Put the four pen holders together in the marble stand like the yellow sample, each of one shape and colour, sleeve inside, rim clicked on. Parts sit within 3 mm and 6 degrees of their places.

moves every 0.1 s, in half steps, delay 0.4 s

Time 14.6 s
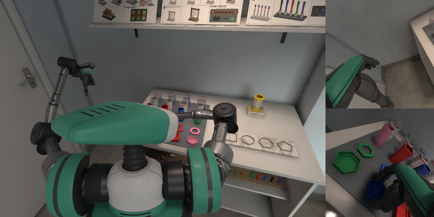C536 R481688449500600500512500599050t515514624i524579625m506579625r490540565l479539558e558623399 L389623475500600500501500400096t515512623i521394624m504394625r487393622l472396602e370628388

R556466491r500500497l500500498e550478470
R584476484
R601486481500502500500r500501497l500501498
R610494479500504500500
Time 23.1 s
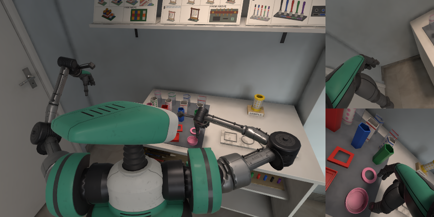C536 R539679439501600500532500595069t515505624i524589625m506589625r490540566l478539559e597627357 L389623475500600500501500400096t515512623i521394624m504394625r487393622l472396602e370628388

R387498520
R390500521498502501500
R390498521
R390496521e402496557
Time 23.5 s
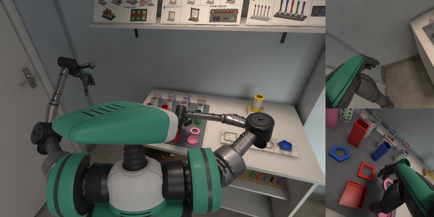C536 R516678445501600500532500595069t515505624i524589625m506589625r490540566l478539559e585621378 L389623475500600500501500400096t515512623i521394624m504394625r487393622l472396602e370629388

R389498519e398494547
R387496520e396496539
R389498519e396504531
R395504520e397508523
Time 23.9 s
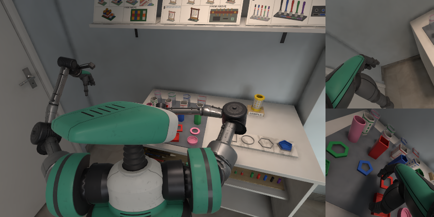C536 R492678450500600499533501594069t515505624i524589625m506589625r490540566l478539559e566619395 L389623475500600500501500400096t515512623i521394624m504394625r487393622l472396602e370628388

R402506519e401510515
R428508514
R455514507
R481510505
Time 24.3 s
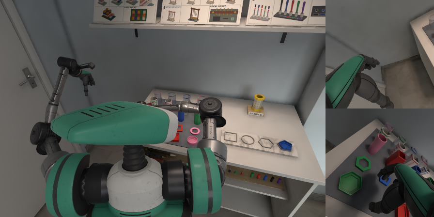C536 R469678454500600499533501594069t515505624i524589625m506589625r490540566l478539559e544618404 L389623475500600500501500400096t515512623i521394624m504394625r487393622l472396602e370628388

hold
hold
hold
hold
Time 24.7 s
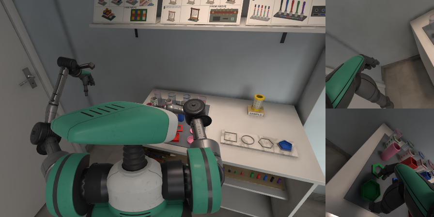C536 R455680457500600499533501594069t515505624i524589625m506589625r490540566l478539559e528621406 L389623475500600500501500400096t515512623i521394624m504394625r487393622l472396602e370628388

R503514500
R503528500
R503534500
R501528502
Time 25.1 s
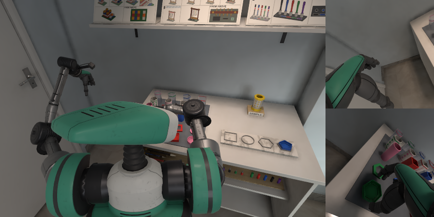C536 R455681457500600500533500594069t515505624i524589625m506589625r490540566l478539559e527621406 L389623475500600500501500400096t515512623i521394624m504394625r487393622l472396602e370628388

R500516500
hold
R500500497
Rt500504500i500497500m500497500
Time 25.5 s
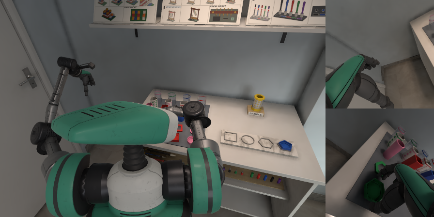C536 R456686458500600500533500594069t515505624i524589625m506589625r490540566l478539559e527624406 L389623475500600500501500400096t515512623i521394624m504394625r487393622l472396602e370628388

Rt500506500i500495500m500495500
hold
Rt500505500i500495500m500495500
Rt500505500i500495500m500495500
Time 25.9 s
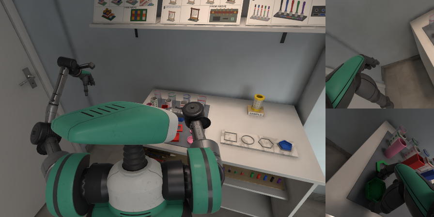C536 R456687458500600500533500594069t515505624i524589625m506589625r490540566l478539559e527625406 L389623475500600500501500400096t515512623i521394624m504394625r487393622l472396602e370628388

Ri500495500m500495500
Rt500502500i500499500m500499500
Rt501508500i500498500m500497499r500500498l500500499
Rt501514499i499495500m500495499r500500497l501500497
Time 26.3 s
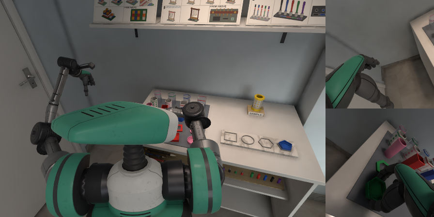C536 R456687458500600500533500594057t515511624i524583625m506584626r490540566l478539559e527625406 L389623475500600500501500400096t515512623i521394624m504394625r487393622l472396602e370628388

Rt501515498i499494499m500494498
R500496500t501515498i499492499m500492498r500500497
R507484500r500500497l501500498
R518470497m500492499l501500498
R548468491r500500497l500500498e549474495
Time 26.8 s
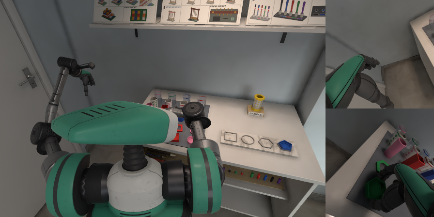C536 R456687458500600500533500594055t515512624i524582626m506582625r490540564l479539558e527625406 L389623475500600500501500400096t515512623i521394624m504394625r487393622l472396602e370628388

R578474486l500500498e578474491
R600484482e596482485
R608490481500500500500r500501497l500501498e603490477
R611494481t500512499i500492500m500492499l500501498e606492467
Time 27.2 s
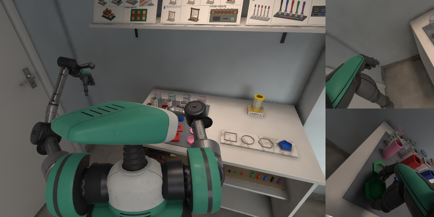C536 R458684457500600500533500594054t515513624i523582625m506582625r490540561l479539555e529624406 L389623475500600500501500400096t515512623i521394624m504394625r487393622l472396602e370628388

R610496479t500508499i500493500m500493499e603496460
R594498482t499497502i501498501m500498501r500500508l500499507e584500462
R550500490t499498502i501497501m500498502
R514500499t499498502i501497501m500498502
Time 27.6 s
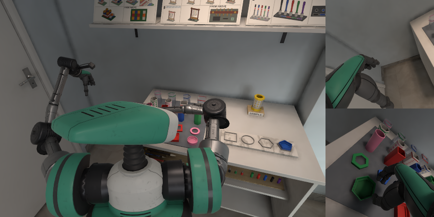C536 R479680453500600501533500594034t516526623i523575625m506575624r490540558l479540553e548619403 L389623475500600500501500400096t515512623i521394624m504394625r487393622l472396602e370628388

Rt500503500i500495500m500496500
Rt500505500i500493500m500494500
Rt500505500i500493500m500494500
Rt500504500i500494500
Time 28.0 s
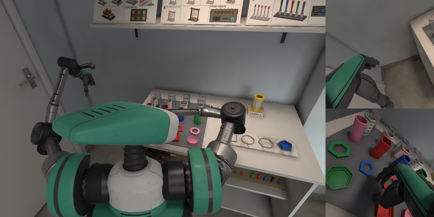C536 R494680450499600500533500594028t515527624i524570626m506570625r490540564l479539558e565619395 L389623475500600500501500400096t515512623i521394624m504394625r487393622l472396602e370629388

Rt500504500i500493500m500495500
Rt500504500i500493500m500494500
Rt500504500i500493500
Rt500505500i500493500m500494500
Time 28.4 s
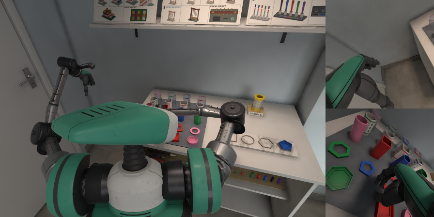C536 R494680450500600500533500594016t515532625i524562626m506564626r490541565l478539559e565619395 L389623475500600500501500400096t515512623i521394624m504394625r487393622l472396602e370628388

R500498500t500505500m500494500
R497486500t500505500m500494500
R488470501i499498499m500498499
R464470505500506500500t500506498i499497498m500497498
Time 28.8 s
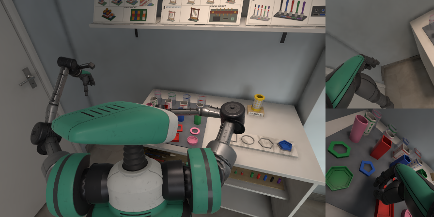C536 R494680450500600500533500594005t515536625i524554626m506557626r490541565l478539559e564619395 L389623475500600500501500400096t515512623i521394624m504394625r487393622l472396602e370629388

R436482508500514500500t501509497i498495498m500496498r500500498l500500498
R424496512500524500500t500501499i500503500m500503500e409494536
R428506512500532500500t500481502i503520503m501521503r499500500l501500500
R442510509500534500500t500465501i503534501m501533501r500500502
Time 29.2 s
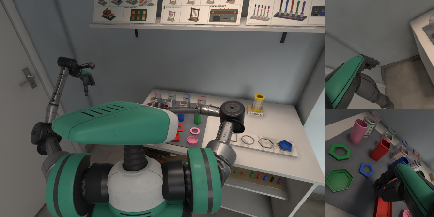C536 R493678450500600500533500594000t515540625i524551626m506552626r490541566l478539559e564618396 L389623475500600500501500400096t515512623i521394624m504394625r487393622l472396602e370629388

R453512508500534500500t500465500i500529500m500530500r500500502l500500502
R460514507500524500500i498522497m500520498l500500501
R466520505i498510498
R480516503
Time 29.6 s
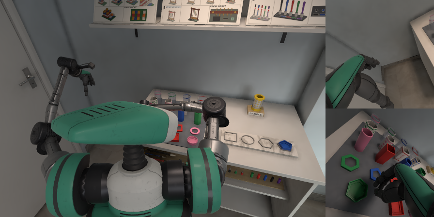C536 R478676453500600500550500586012t515534625i525561627m506562627r490540564l479539558e547617402 L389623475500600500501500400096t515512623i521394624m504394625r487393622l472396602e370628388

hold
hold
hold
R500514500
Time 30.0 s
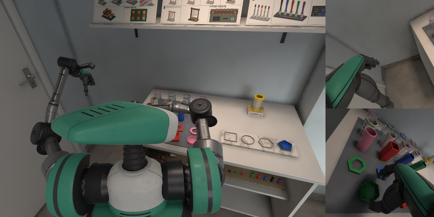C536 R470680455500600499562500579068t515505624i524588625m507588625r490540566l479539560e534620406 L389623475500600500501500400096t515512623i521394624m504394625r487393622l472396602e370628388

R500528500
R500536500e497510502
R500530500
R500518500
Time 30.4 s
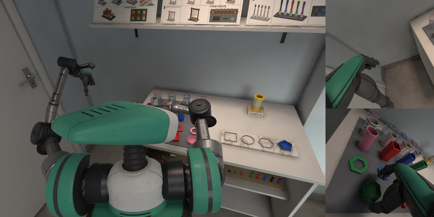C536 R470680455500600500562500579069t515504624i524589625m507589625r490540566l479539560e533621406 L389623475500600500501500400096t515512623i521394624m504394625r487393622l472396602e370628388

hold
hold
Rt500504500i500496500m500497500
Rt500506500i500494500m500495500
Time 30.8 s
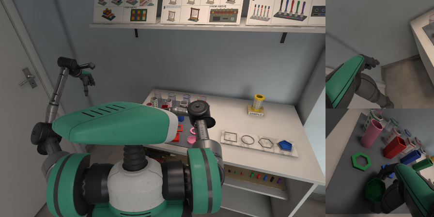C536 R470687455500600500562500579069t515504624i524589625m507589625r490540566l479539560e533623406 L389623475500600500501500400096t515512623i521394624m504394625r487393622l472396602e370629388

Ri500494500
Rt500505500i500494500m500495500
Rt500505500i500494500m500495500
Rt500499500i500499500m500495500
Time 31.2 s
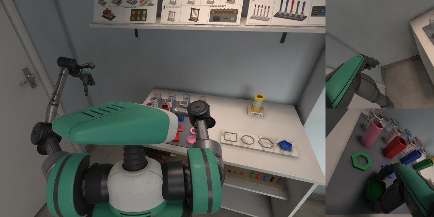C536 R470687455500600500562500579066t515506624i524587625m507588625r490540566l479539560e533624406 L389623475500600500501500400096t515512623i521394624m504394625r487393622l472396602e370629388

Rt500499500m500495500
Rt501505500i499498500m500499500
Rt501513499i499495500m500498499r500500497l500500498
Rt501518499i499492500m499496499l501500497
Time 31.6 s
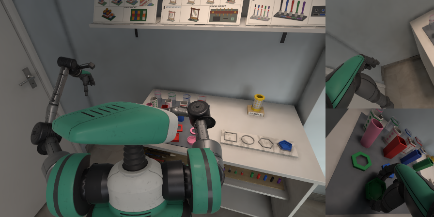C536 R470688455500600500562500579056t515510624i524581625m507582625r490540566l479539560e533624406 L389623475500600500501500400096t515512623i521394624m504394625r487393622l472396602e370629388

R500496497t500516499m499494499
R502480499i499491499m500492499r500500497l501501497
R506464498
R529460495502498499500r500500497l500500498
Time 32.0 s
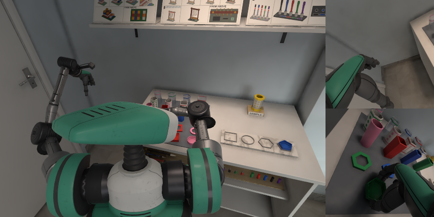C536 R470688455500600500562500579055t515511624i524581625m507581625r490541564l479539559e533624406 L389623475500600500501500400096t515512623i521394624m504394625r487393622l472396602e370629388

R556466491r500500497l500500498
R585478486500498500500e584478482
R604486481498496501500t501516498i500492499r500501497l500501498
R611494478500494500500
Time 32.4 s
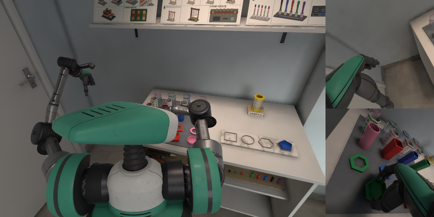C536 R471683455500600500561500579054t515511625i523580625m507581625r490540561l479540555e533622406 L389623475500600500501500400096t515512623i521394624m504394625r487393622l472396602e370629388

R611498478500494500500
R613498480499494498500r499501499l500501498e602500445
R611498481499494498500e597498436
R611498481499494498500e594506429
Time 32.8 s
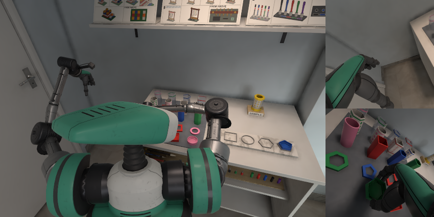C536 R489679451499600500559500580054t515511625i524580625m507581625r491541558l479540553e550618402 L389623475500600500501500400096t515512623i521394624m504394625r487393622l472396602e370629388

R611500478500494500500r500501499e591516418
R613500480500494500500e587520409
R613496480500492500500e573516402
R611498478499492498500e563526402
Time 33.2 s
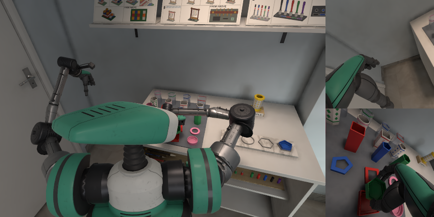C536 R512679446500600500556500583054t515511624i524580625m507581625r490542557l478542551e572618390 L389623475500600500501500400096t515512623i521394624m504394625r487393622l472396602e370629388

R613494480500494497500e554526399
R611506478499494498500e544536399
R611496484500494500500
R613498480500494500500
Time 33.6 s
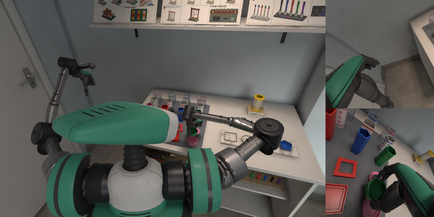C536 R536678442499600500551500586054t515511624i524580625m507581625r490543556l478542551e590622371 L389623475500600500501500400096t515512623i521394624m504394625r487393622l472396602e370629389

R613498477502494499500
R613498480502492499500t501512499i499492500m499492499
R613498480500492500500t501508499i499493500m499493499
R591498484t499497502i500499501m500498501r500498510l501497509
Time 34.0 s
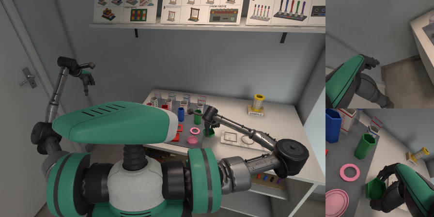C536 R559679437500600500547500588052t515513624i524579625m507580625r490543556l478542551e599629349 L389623475500600500501500400096t515512623i521394624m504394625r487393622l472396602e370628388

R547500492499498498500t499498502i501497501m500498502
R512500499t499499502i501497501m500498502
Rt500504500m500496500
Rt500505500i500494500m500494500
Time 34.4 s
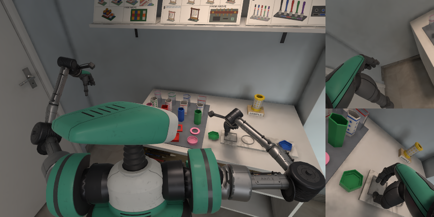C536 R582678432499600500542500591022t516531623i523568625m506569624r490543556l478541551e601635331 L389623475500600500501500400096t515512623i521394624m504394625r487393622l472396602e370629388

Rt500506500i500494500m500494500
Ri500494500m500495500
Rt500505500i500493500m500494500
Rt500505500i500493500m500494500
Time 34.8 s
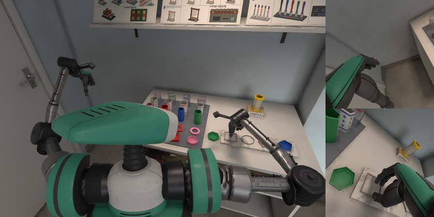C536 R585679432500600500541500591021t515530625i524565626m506567625r490541566l479539560e600636328 L389623475500600500501500400096t515512623i521394624m504394625r487393622l472396602e370629388

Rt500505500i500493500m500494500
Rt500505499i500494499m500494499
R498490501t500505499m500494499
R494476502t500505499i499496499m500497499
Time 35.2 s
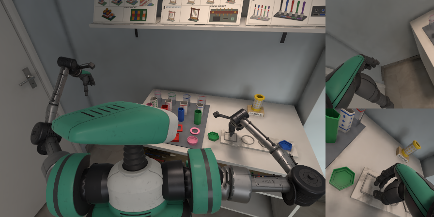C536 R585679432500600500542500591008t515535625i524557626m506559626r490541566l479539560e600636328 L389623475500600500501500400096t515512623i521394624m504394625r487393622l472396602e370629388

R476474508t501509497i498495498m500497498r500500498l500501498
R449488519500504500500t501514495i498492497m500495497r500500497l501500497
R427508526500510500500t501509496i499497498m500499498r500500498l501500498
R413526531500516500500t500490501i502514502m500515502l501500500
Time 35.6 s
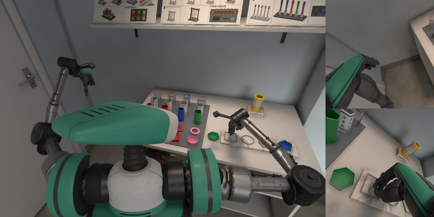C536 R585677432500600500542500591000t515541624i524551625m506552625r490541566l479539560e600635328 L389623475500600500501500400096t515512623i521394624m504394625r487393622l472396602e370629388

R423534528500516500500t500468502i503531502m501531502r500500502l500500502
R446534518t500461501i501532500m500534501
R472524509t500470500i499527499m500525500r500500502
Ri497514498
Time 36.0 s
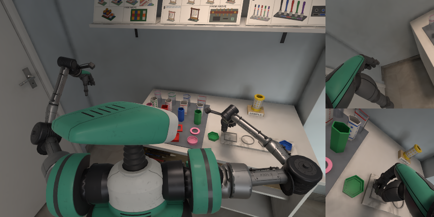C536 R574676436500600500546500589000t515544623i524551625m506552624r490541563l479539557e601633336 L389623475500600500501500400096t515512623i521394624m504394625r487393622l472396602e370629388

hold
hold
hold
R500514500
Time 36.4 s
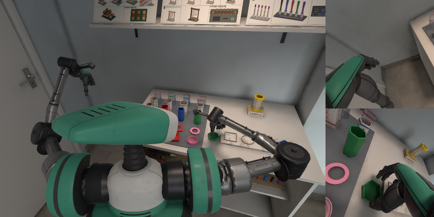C536 R564682440500600500551500586064t515507625i525585626m507587626r490541566l479539559e599630347 L389623475500600500501500400096t515512623i521394624m504394625r487393622l472396602e370629388

R500530500
R500536500
R500530500
R500518500
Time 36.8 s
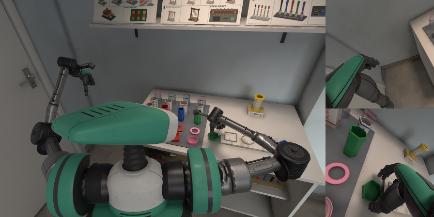C536 R564682440500600500551500586070t515504624i523589625m507590626r490541566l479539559e599630348 L389623475500600500501500400096t515512623i521394624m504394625r487393622l472396602e370629388

hold
hold
Rt500503500i500497500m500497500
Rt500505500i500495500m500495500
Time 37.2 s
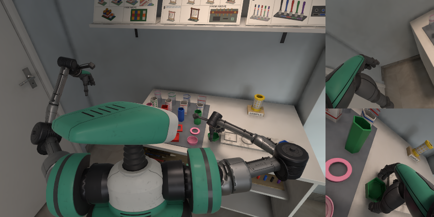C536 R564689440500600500551500586070t515504624i523589625m507590626r490541566l479539559e599631348 L389623475500600500501500400096t515512623i521394624m504394625r487393622l472396602e370629388

Rt500505500i500495500
Rt500505500i500495500m500495500
Rt500504500i500495500m500495500
Rt500504500i500495500m500494500
Rt500499500i500499500m500494499
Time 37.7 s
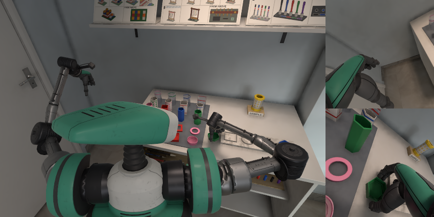C536 R564690440500600500551500586063t515507624i523586625m506586626r490541566l479539559e599631348 L389623475500600500501500400096t515512623i521394624m504394625r487393622l472396602e370629388

Rt500505500i500498500m500498499
Rt501515499i500494500m500495499r500500498l500501498
Rt501525497i499490499m500492498r500500497l500500497
R500496500i499489499m500490498l501500497
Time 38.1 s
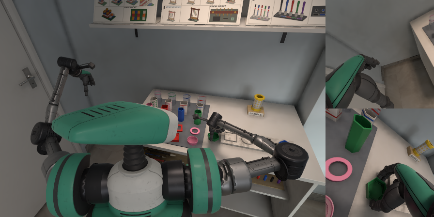C536 R564690440500600500551500586056t515510625i523581625m506581626r490541566l479539559e599631348 L389623475500600500501500400096t515512623i521394624m504394625r487393622l472396602e370629388

R500484500t501524496i499487498m499487497r500500497l501500497
R500472500r500500497
R502464499500502500500l500500498
R502464499r500500497l500500498
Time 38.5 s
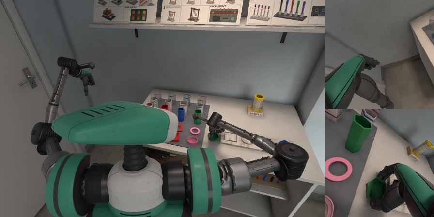C536 R564690440500600500551500586054t515512625i523581625m507581625r490541564l479539557e599631348 L389623475500600500501500400096t515512623i521394624m504394625r487393622l472396602e370629388

R500476500
Rr500501497l500501498
hold
hold
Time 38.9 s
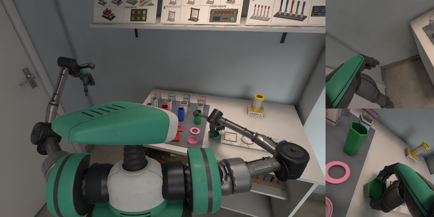C536 R564684440500600500551500586053t515512625i523580625m506581625r490540561l479539554e599631348 L389623475500600500501500400096t515512623i521394624m504394625r487393622l472396602e370629388

R506486498r499501498l500501499
R516472495
R543468487500498500500
R571476481500496500500
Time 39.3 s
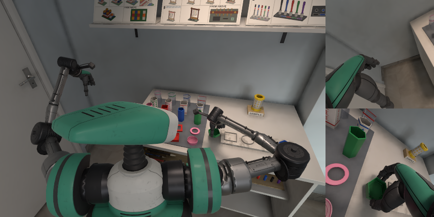C536 R564682440500600500552500586053t515512625i523580625m506580625r490541558l479540552e599630348 L389623475500600500501500400096t515512623i521394624m504394625r487393622l472396602e370629388

R593488477500496500500
R602496475500494500500e501520429
R606502475500492500500e498524431
R605504476500490500500e494524439
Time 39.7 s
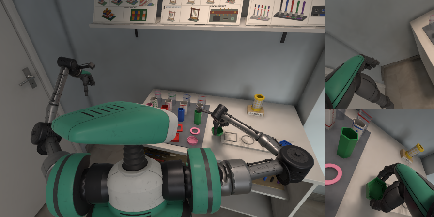C536 R570677438500600500551500586053t515512625i523580625m506580625r490542556l478541551e600631344 L389623475500600500501500400096t515512623i521394624m504394625r487393622l472396602e370629388

R605502476502490499500e496518448
R605502473502488499500e495514456
R607504472500488500500e495512466
R605504473500488500500e495512476
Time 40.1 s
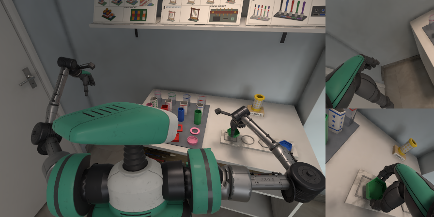C536 R591677433500600500546501589053t515512625i523580625m506580625r490542556l478541551e601635330 L389623475500600500501500400096t515512623i521394624m504394625r487393622l472396602e370629389

R600506477500488497500
R590510477500488497500
R567514482
R542516489
